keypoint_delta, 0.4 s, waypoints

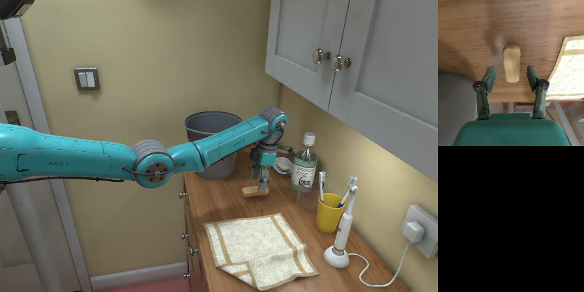R 146 574 852, -12 99 -1, 20 2 -98, 63. Camera 1493, 1 45 89, 100 -2 0

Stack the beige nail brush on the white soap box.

R504528502497500458482497530
